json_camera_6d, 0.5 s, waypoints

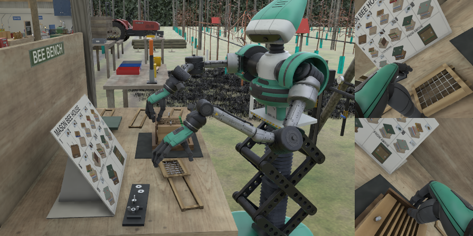R -95 3 1396, -5 93 37, -98 2 -19, 3, tips 15 37 124, 21 56 127, 4 55 124, -12 53 121, -28 50 109. L -15 152 1132, -1 95 31, 97 -6 22, 96, tips 15 18 120, 21 -111 121, 4 -113 122, -13 -113 119, -28 -110 98. Base. Camera 547, 0 -95 -30
{"right": {"position": [-0.095, 0.003, 1.396], "rotation": [0.181, 0.369, -0.912, -0.982, 0.022, -0.186], "gripper": 0.003, "thumb": [0.015, 0.037, 0.124], "index": [0.021, 0.056, 0.127], "middle": [0.004, 0.055, 0.124], "ring": [-0.012, 0.053, 0.121], "little": [-0.028, 0.050, 0.109]}, "left": {"position": [-0.015, 0.152, 1.132], "rotation": [-0.231, -0.301, 0.925, 0.973, -0.058, 0.224], "gripper": 0.096, "thumb": [0.015, 0.018, 0.120], "index": [0.021, -0.111, 0.121], "middle": [0.004, -0.113, 0.122], "ring": [-0.013, -0.113, 0.119], "little": [-0.028, -0.110, 0.098]}, "base": [0.000, 0.000, 0.000]}

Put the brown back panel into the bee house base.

{"right": {"position": [-0.094, 0.004, 1.396], "rotation": [0.181, 0.369, -0.912, -0.982, 0.022, -0.186], "gripper": 0.025, "thumb": [0.015, 0.025, 0.124], "index": [0.021, 0.067, 0.126], "middle": [0.004, 0.065, 0.125], "ring": [-0.012, 0.063, 0.121], "little": [-0.028, 0.064, 0.109]}, "left": {"position": [-0.015, 0.152, 1.132], "rotation": [-0.231, -0.301, 0.925, 0.973, -0.058, 0.224], "gripper": 0.096, "thumb": [0.015, 0.018, 0.120], "index": [0.021, -0.111, 0.121], "middle": [0.004, -0.113, 0.122], "ring": [-0.013, -0.113, 0.119], "little": [-0.028, -0.110, 0.098]}, "base": [0.000, 0.000, 0.000]}
